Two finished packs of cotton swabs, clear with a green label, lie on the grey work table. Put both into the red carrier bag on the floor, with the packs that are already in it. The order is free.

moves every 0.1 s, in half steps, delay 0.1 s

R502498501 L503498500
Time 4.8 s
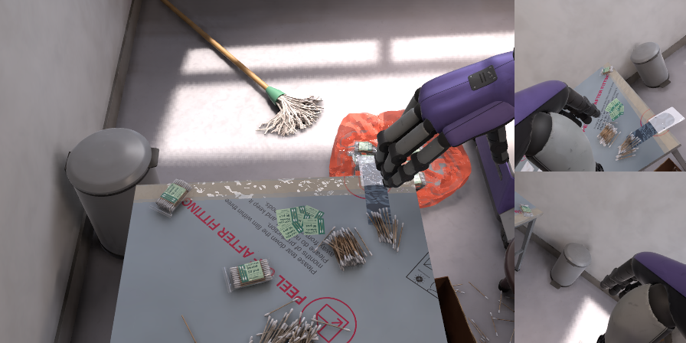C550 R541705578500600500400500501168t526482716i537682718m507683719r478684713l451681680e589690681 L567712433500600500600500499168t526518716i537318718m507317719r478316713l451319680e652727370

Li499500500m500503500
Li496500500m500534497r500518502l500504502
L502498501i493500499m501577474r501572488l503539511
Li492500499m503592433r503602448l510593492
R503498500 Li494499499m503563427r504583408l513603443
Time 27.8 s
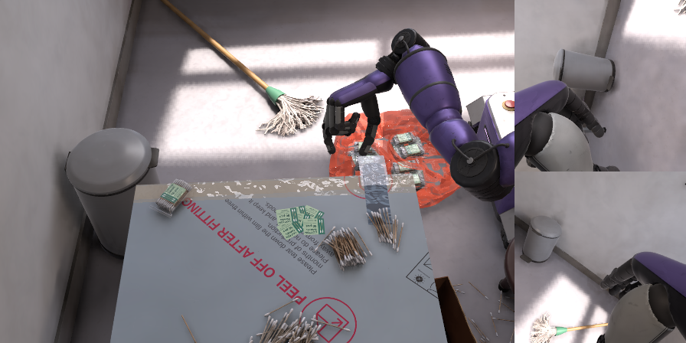C550 R553706664500600500400500501168t526481716i537682718m507683719r478684713l451681680e643684759 L540840556489579440599503485041t526465718i527372720m511424630r483430616l463431604e611779478

L443418449494504501500e471458462
L445418450494504501500e473456463
L445416450496504502500
L445418450497504500500
L445420447497506500500
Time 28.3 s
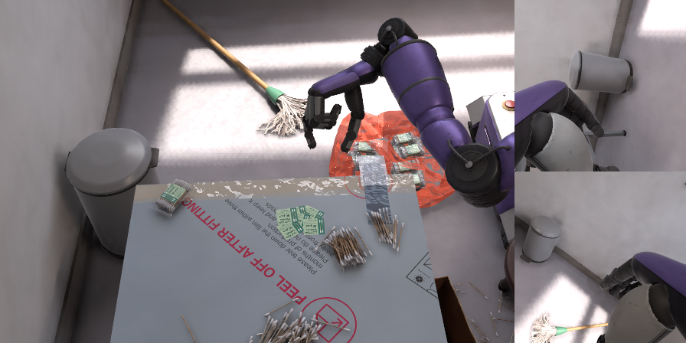C550 R553706664500600500400500501168t526481716i537682718m507683719r478684713l451681680e643684759 L525818543485577438598503479041t526465718i527372720m511424630r483430616l463431604e603766466

L445418450496506502500e481454461
L447416451496504502500e482452464
L445416450496504502500e486454465
L445418450499506502500e489458465
L446418448499506502500e490458463
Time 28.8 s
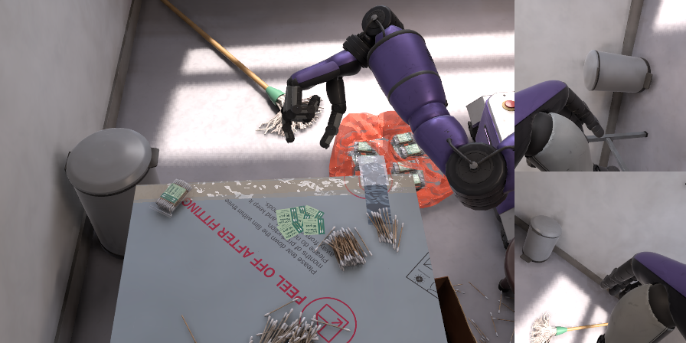C550 R553706664500600500400500501168t526481716i537682718m507683719r478684713l451681680e643684759 L509797529481575436596502474041t526465718i527372720m511424630r483430616l463431604e598753454

L448418449498506503500e490458466
L446420448498506503500e492460470
L443420449498506503500e494462471
L441420445e494462474
L443424446500504503500e497464473
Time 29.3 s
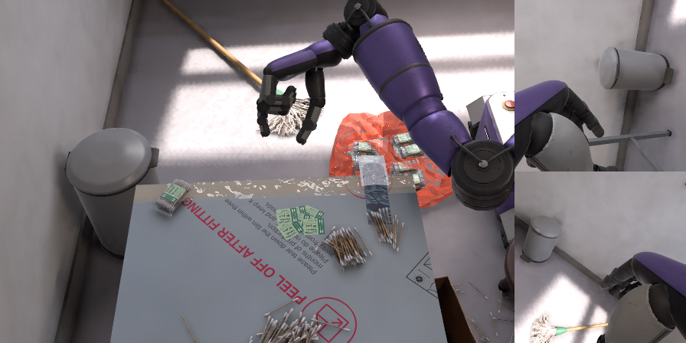C550 R553706664500600500400500501168t526481716i537682718m507683719r478684713l451681680e643684759 L494775515477573436595501468041t526465718i527372720m511424630r483430616l463431604e595739444

L441426445499506504500e500464473
L440426444499508504500e501478478
L436430441499508504500e502486484
L436438438499508504500
L434440437498508506500
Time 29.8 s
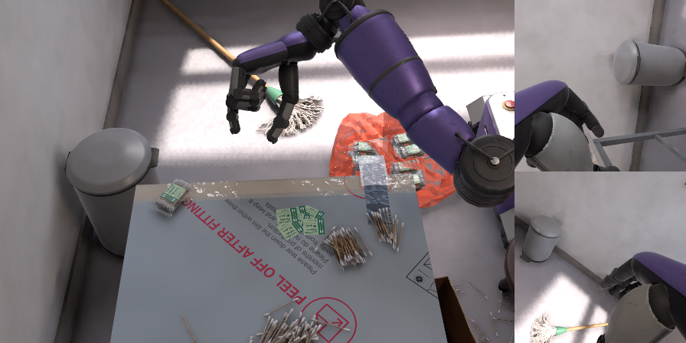C550 R553706664500600500400500501168t526481716i537682718m507683719r478684713l451681680e643684759 L477757500475572436593500463041t526465718i527372720m511424630r483430616l463431604e594729438

L433440436498508506500
L430450434498508506500
L426458431497510508500
L425466430499512509500e502484484
L426472429499512509500
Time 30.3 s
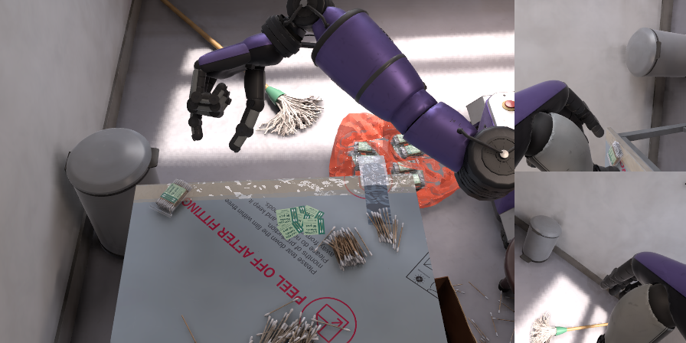C550 R553706664500600500400500501168t526481716i537682718m507683719r478684713l451681680e643684759 L457743482470570435590499457041t526465718i527372720m511424630r483430616l463431604e593719434

L428484430499512509500
L433494436499510509500
L443502446499508509500
L455504457499508509500
L468504469
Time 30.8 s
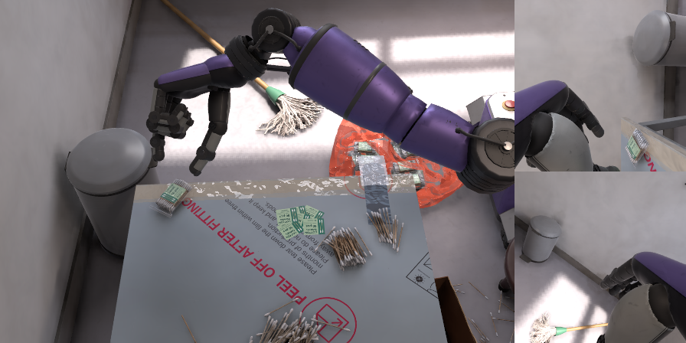C550 R553706664500600500400500501168t526481716i537682718m507683719r478684713l451681680e643684759 L438740465466569436587498452041t526465718i527372720m511424630r483430616l463431604e593713434

L480502480499506509500
L493502492500504507500
L501502498
hold
hold
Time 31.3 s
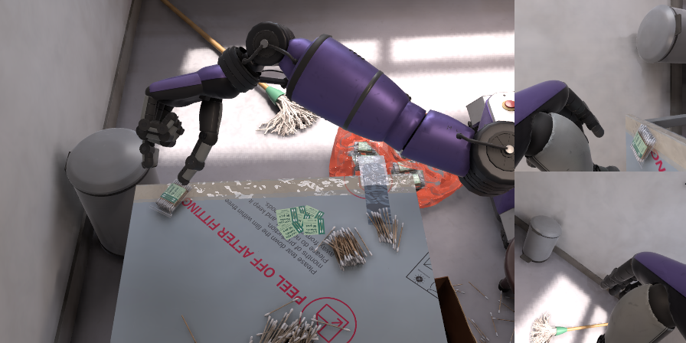C550 R553706664500600500400500501168t526481716i537682718m507683719r478684713l451681680e643684759 L434741462462567437586501449041t526465718i527372720m511424630r483430616l463431604e593714433

hold
hold
hold
L504498501
hold
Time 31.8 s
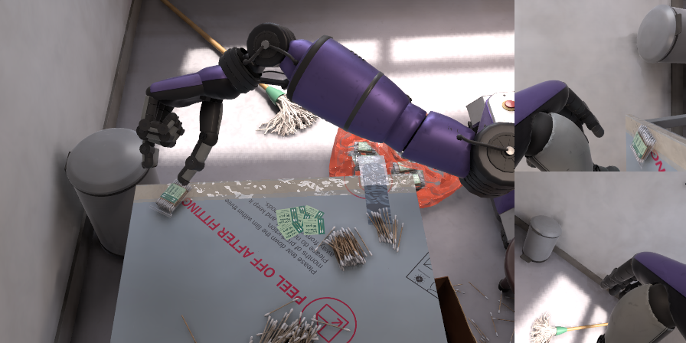C550 R553706664500600500400500501168t526481716i537682718m507683719r478684713l451681680e642684759 L434741462462567437586501449041t526465718i527372720m511424630r483430616l463431604e593715432

hold
hold
Lt500505500i499495500
Lt500509500i499491500
hold
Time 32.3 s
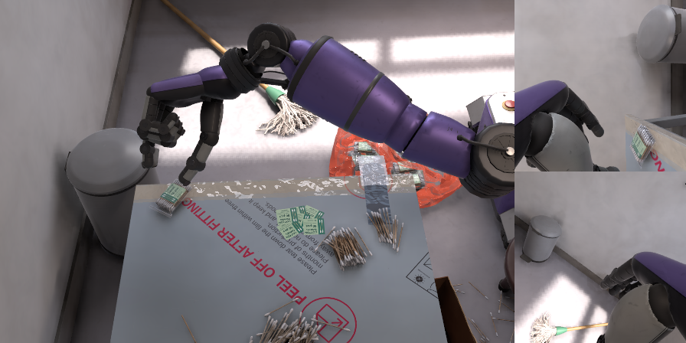C550 R553706664500600500400500501168t526481716i537682718m507683719r478684713l451681680e642684759 L434741462462567437586501449045t527467718i527369720m511424630r483430616l463431604e593715432

hold
Lt500501500
hold
hold
hold
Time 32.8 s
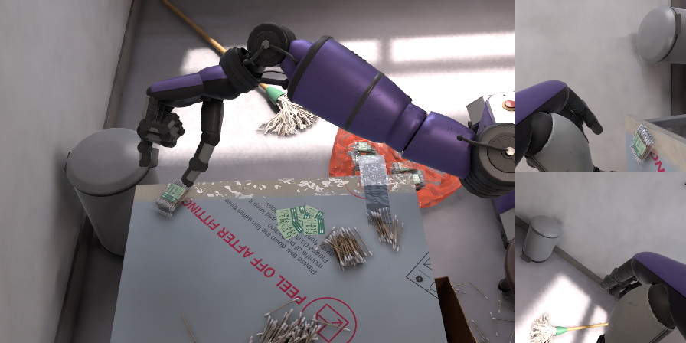C550 R553706664500600500400500501168t526481716i537682718m507683719r478684713l451681680e642684759 L434741462462567437586501449054t526473718i526363720m511424630r483430616l463431604e593715432

L501504498
L502520497500502500500
L503540492500504500500
L503554490499504502500e503532502
L501558491e504532505
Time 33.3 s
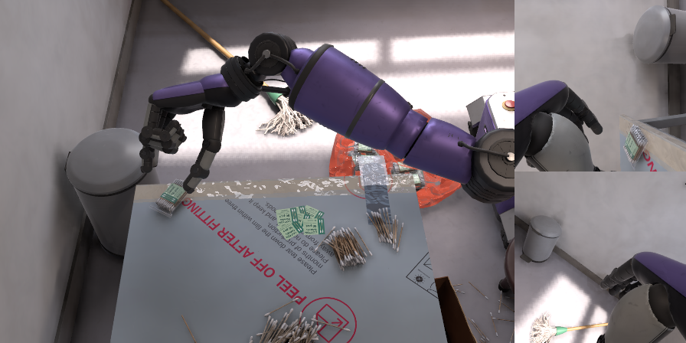C550 R553706664500600500400500501168t526481716i537682718m507683719r478684713l451681680e643684759 L434747461461567437585501448054t526473718i526363720m511424630r483430616l463431604e594717431

L501552496500502500500
L501546498
L503538500
L504530501
L502516501
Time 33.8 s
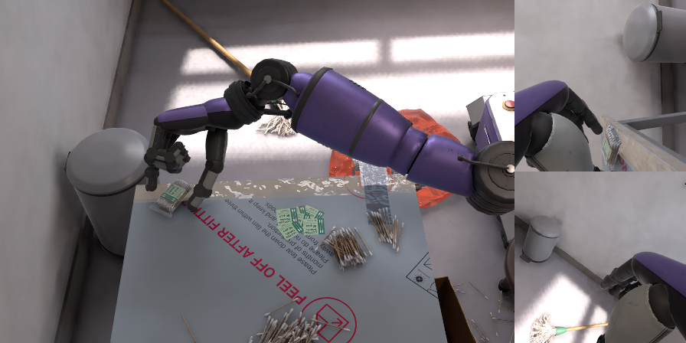C550 R553706664500600500400500501168t526481716i537682718m507683719r478684713l451681680e643684759 L434761460460567437585501447054t526473718i526363720m511424630r483430616l463431604e596724429

L503508500
L503506500
hold
Lt503500500
hold
Lt503493500i501508500
L501500498t502488500i501513500
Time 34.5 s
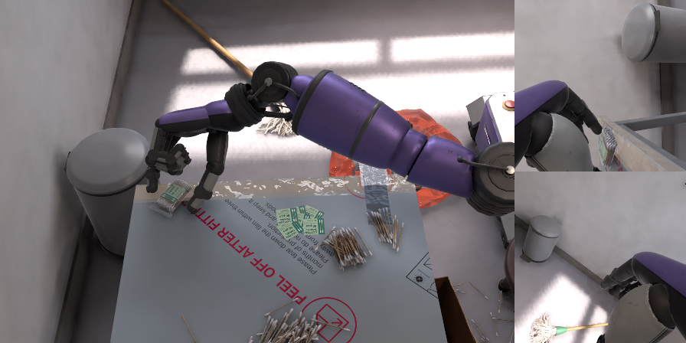C550 R553706664500600500400500501168t526481716i537682718m507683719r478684713l451681680e643684759 L434762460460567437585501447054t524473717i526363720m511424630r483430616l463431604e596725430

L501498498t502488500i501514499
Lt501489500i500514499
Lt501491500i500513500
Lt502490500i500511500
Lt502490500i500505500
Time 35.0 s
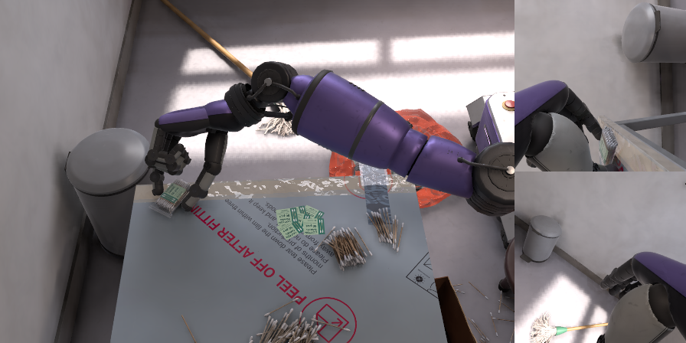C550 R553706664500600500400500501168t526481716i537682718m507683719r478684713l451681680e643684759 L434762460460567437585501447030t525459718i526381719m511424629r483430616l463431604e596725429

L503500500t501494500i500504500
Lt501495500
Lt501498499i500504499m500500499r500500498l500500498
Lt501497499i500505499m500500496r500500496l500500497
Li500505499m500500495r500500495l500499496
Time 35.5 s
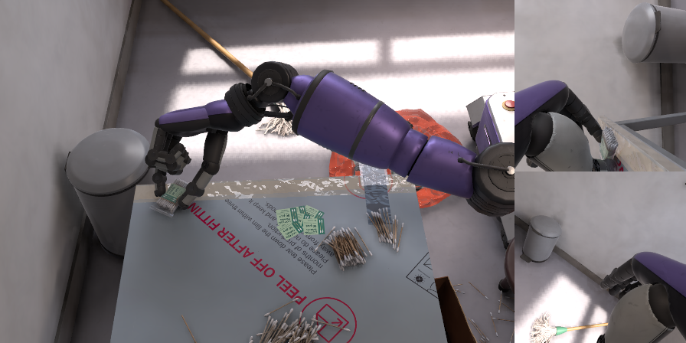C550 R553706664500600500400500501168t526481716i537682718m507683719r478684713l451681680e643684759 L434762460460567437585501447019t525450718i527386720m511424629r483430616l463431604e597725429

Lm500500496r500499496
Ll501500498
hold
hold
hold
hold
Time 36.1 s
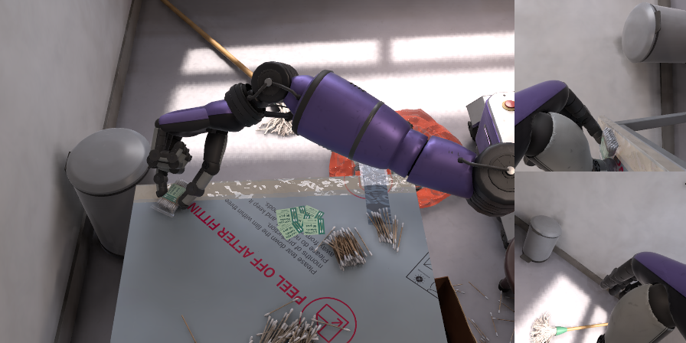C550 R553706664500600500400500501168t526481716i537682718m507683719r478684713l451681680e643684759 L434762460460567437585501447017t525450717i527390719m511424624r483429610l463431599e597725429

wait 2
L503498500
L503492500
L503482500
L504470501m500500498r499500499l500500499
L509462501
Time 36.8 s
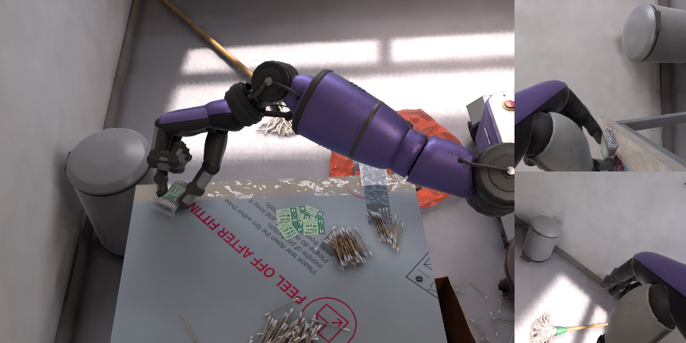C550 R553706664500600500400500501168t526481716i537682718m507683719r478684713l451681680e643684759 L434761460460567437585501447016t526449717i527390719m511424624r483429610l463431599e596724429

L514456501
L520456500
L522456501e495486504
L520462503e496486505
L516470502
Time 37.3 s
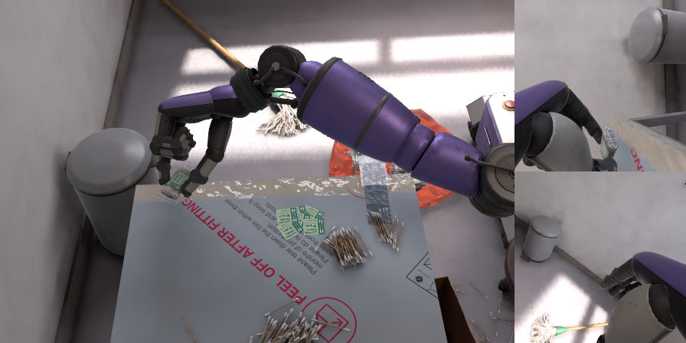C550 R553706664500600500400500501168t526481716i537682718m507683719r478684713l451681680e642684759 L438750460459567438584502446016t526449717i527390719m511423623r482429609l462431599e597721426

L513478499
L507486500
hold
hold
hold
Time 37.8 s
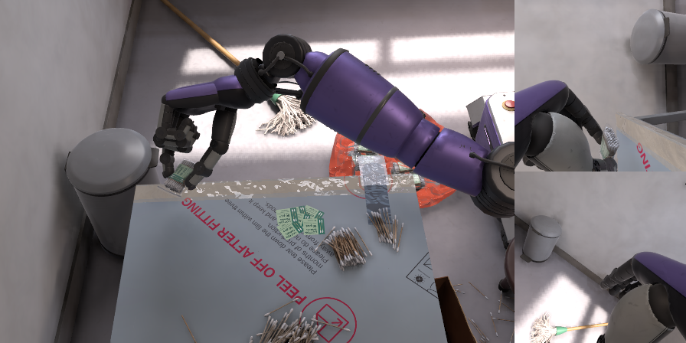C550 R553706664500600500400500501168t526481716i537682718m507683719r478684713l451681680e643684759 L440746460460567438585501447016t526449717i527391719m511423623r482429609l462431599e598719424

hold
L503498500
L503498500
hold
hold
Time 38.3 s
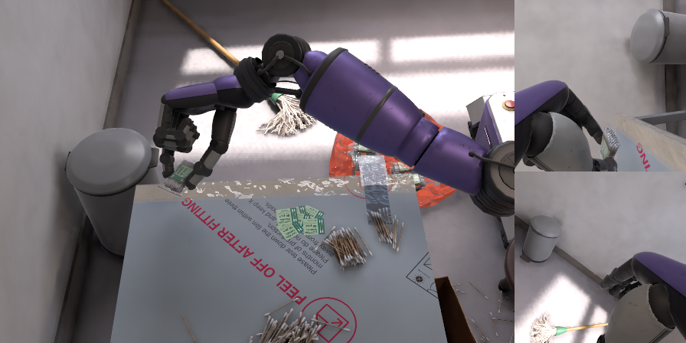C550 R553706664500600500400500501168t526481716i537682718m507683719r478684713l451681680e643684759 L440746460460567437585501447016t526449717i527391719m511423623r482429609l462431599e597719425

hold
L515502513
L532506528502498501500
L544510542502496501500
L550514547501494498500
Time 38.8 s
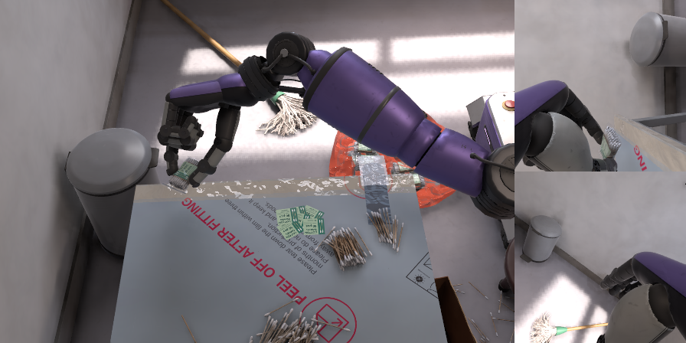C550 R553706664500600500400500501168t526481716i537682718m507683719r478684713l451681680e643684759 L443747463460567438585502447016t526449717i527391719m511423623r482429609l462431599e598720423

L559520555501492496500
L566522563501492496500e489520529
L572524570501490496500e488520533
L576526573501490496500e486524539
L575530574500490493500e485526544
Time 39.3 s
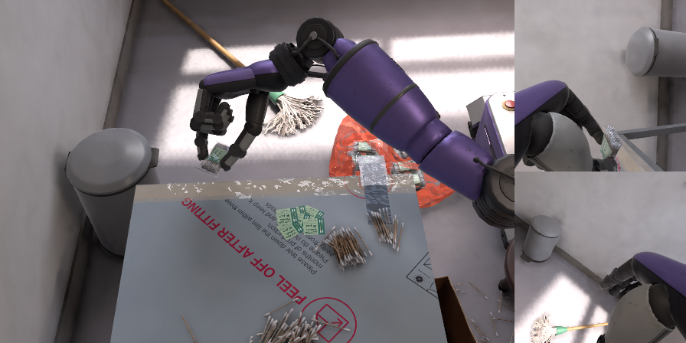C550 R553706664500600500400500501168t526481716i537682718m507683719r478684713l451681680e642684759 L459752478462568438587504452016t526449717i527391719m511423623r482429609l462431599e600726423

L575534574501490491500e483526550
L574536571500490493500e484528553
L574536571500490493500e485530554
L574540571500490493500e485532558
L572544570500488493500e485534561
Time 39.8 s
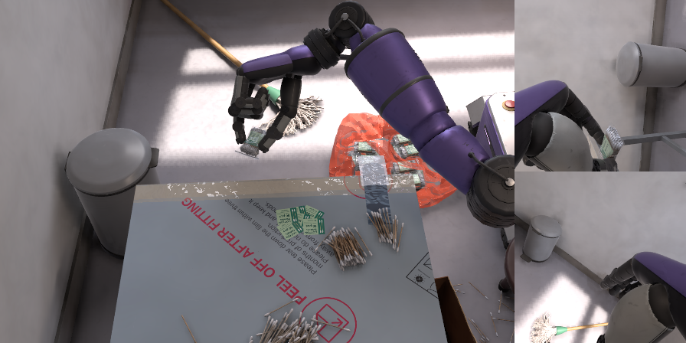C550 R553706664500600500400500501168t526481716i537682718m507683719r478684713l451681680e642684759 L479761497467571438590505457016t526449717i527391719m511423623r482429609l462431599e599733429

L571544569502488494500e487536562
L572546570502490494500e490538562
L571550569499490494500e491538563
L569554568499490494500
L568556567501490496500
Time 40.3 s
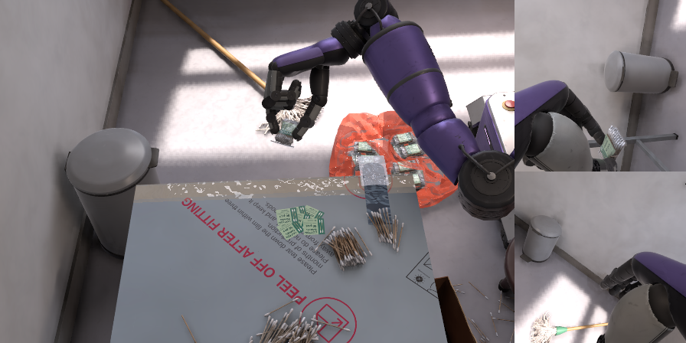C550 R553706664500600500400500501168t526481716i537682718m507683719r478684713l451681680e642684759 L499773516473573437594505465016t526449717i527391719m511423623r482429609l462431599e597742440

L569556565501490496500
L567560564501490496500
L564562562501492496500e507544562
L564568562501492496500e510544561
L562566560502492497500e512546561
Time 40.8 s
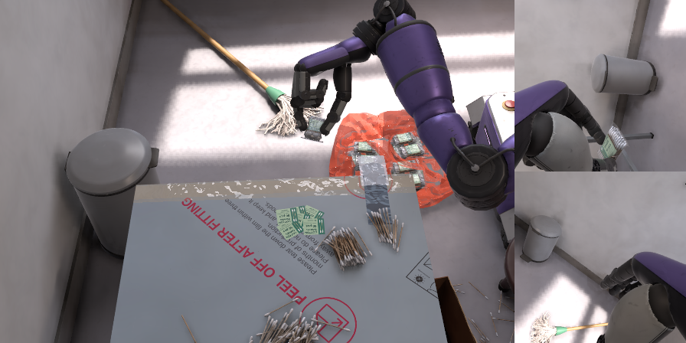C550 R553706664500600500400500501168t526481716i537682718m507683719r478684713l451681680e642684759 L517790532479575437596504473016t526449717i527391719m511423623r482429609l462431599e598754455

L562572558502492497500e517550562
L559572555502492497500e521550560
L557574554502492497500t500500501i499497501m499501506r500500504l501502505e525550558
L555574553502492497500e526550556
L557576551502494497500m500500504r500500504l501500503e528550553
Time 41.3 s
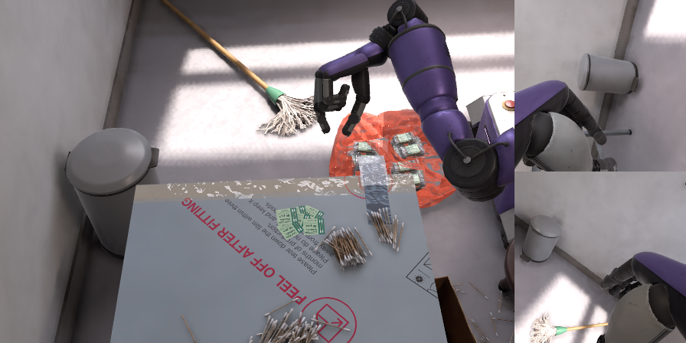C550 R553706664500600500400500501168t526481716i537682718m507683719r478684713l451681680e643684759 L533809548485577438598503481015t526448717i527390719m511424624r482430610l462431600e602766470

L554576552503494500500m500499503r500500503l500499502e532550551
L542556541503496500500e527538537
L521526518
Ll501500500
Li500500499m499500500
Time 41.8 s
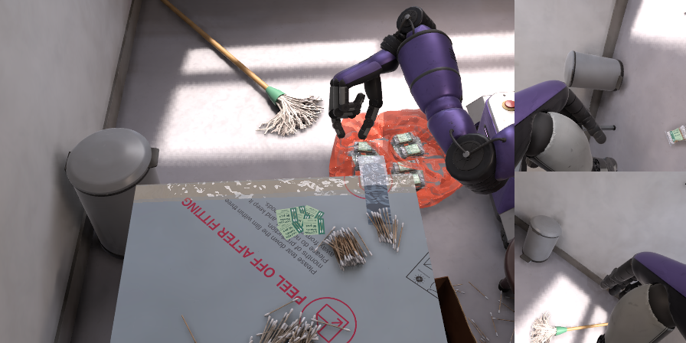C550 R553706664500600500400500501168t526481716i537682718m507683719r478684713l451681680e642684759 L544826559489578438599503486016t526449718i526388720m511424630r483430616l462432605e608775481

L502498501500500500500i501500500
L500508500t500505500i501495500m499500500
L495524494497504500500t500513500i500486500m499500500
L487542488496508502500t500521500i500479500m499500500
L482560484496512502500t500519500i500480500m499500500
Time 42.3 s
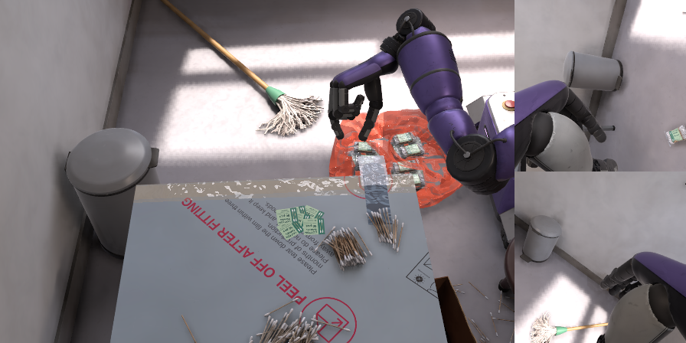C550 R553706664500600500400500501168t526481716i537682718m507683719r478684713l451681680e643684759 L544828558489577437599502485025t526454718i528383720m510424630r483430616l463432604e609776481

L479574482496516502500e512518467
L475588477496518502500e515518459
L472596474498520503500e518520459
L470598473498522503500i499500500e519520460
L470600473498522503500e521522461
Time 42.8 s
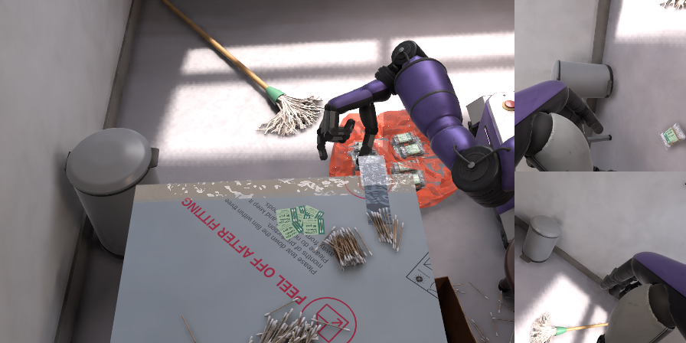C550 R553706664500600500400500501168t526481716i537682718m507683719r478684713l451681680e643684759 L537849553480573434596501472053t526473718i528363720m509424630r483430616l463432604e612779474

L472602474499522504500e522522464
L472598474499522504500i499500500m501500500e521520468
L472592474500522503500e520518470
L475584477500522503500m501500500e518516476
L480574480503518502500e517514480
